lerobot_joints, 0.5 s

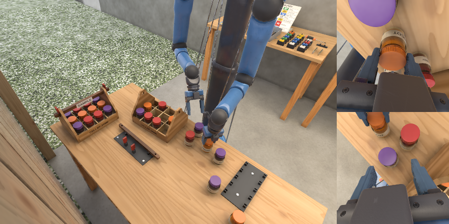R joints -54 -18 116 1 -63 -2, 292 87 977, 31 47 -82, 83 -55 0, 68. L joints 10 -9 101 7 -100 46, 354 235 904, -10 -14 -98, 82 -58 0, 49. Torso joints 845. Base. Camera 996 540 1759, -53 -50 -69, -69 72 1
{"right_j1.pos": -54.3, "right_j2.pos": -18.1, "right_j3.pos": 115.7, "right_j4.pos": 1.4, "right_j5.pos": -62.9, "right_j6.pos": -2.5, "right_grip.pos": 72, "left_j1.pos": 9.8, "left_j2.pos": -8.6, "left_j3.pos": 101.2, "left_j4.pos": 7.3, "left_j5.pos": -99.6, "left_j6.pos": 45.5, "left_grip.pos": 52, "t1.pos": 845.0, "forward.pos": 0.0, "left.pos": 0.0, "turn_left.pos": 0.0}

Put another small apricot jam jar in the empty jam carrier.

{"right_j1.pos": -49.4, "right_j2.pos": -12.9, "right_j3.pos": 104.6, "right_j4.pos": 17.3, "right_j5.pos": -55.4, "right_j6.pos": -27.7, "right_grip.pos": 72, "left_j1.pos": 9.8, "left_j2.pos": -8.6, "left_j3.pos": 101.1, "left_j4.pos": 7.3, "left_j5.pos": -99.6, "left_j6.pos": 45.6, "left_grip.pos": 41, "t1.pos": 845.0, "forward.pos": 0.0, "left.pos": 0.1, "turn_left.pos": 0.0}
